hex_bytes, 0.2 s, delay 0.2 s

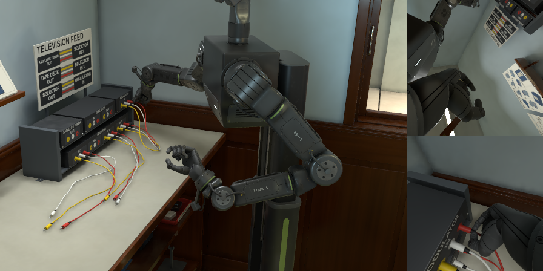R -294 751 2342, -62 77 -14, 28 39 88, 0, tips 13 30 91, 16 44 92, 6 37 54, -8 34 49, -18 33 44. L -88 600 1403, -89 -41 -21, 1 43 -90, 11, tips 14 -23 91, 14 -56 92, 6 -37 63, -8 -34 56, -18 -33 50. Base. Camera 892, 1 36 93, 100 -3 0

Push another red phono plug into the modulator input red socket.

7C08067EC800800800FFF8008008008008008008008008008008008008008008007FC8027FC800800800DE5800800800800800800800800800800800800800800800800800800
